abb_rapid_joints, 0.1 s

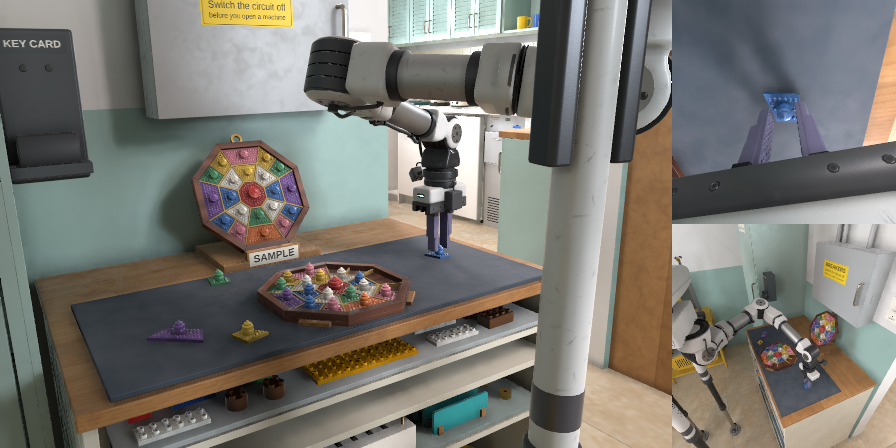R joints -50 96 107 109 90 72 -80, 704 -17 37, 0 0 -100, 38 -93 -1, 25. Torso joints 648. Base. Camera -309 513 365, 93 -29 -24, -30 -95 -3
MoveAbsJ [-50.2,95.8,107.5,109.4,90.1,71.9,-80.4], vmax, fine, tool0;
g_MoveTo 25.4;
Set_torso [647.8];
Set_base [0.0,0.0,0.0];

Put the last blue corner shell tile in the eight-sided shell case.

MoveAbsJ [-50.2,95.3,108.0,109.4,90.9,71.3,-80.9], vmax, fine, tool0;
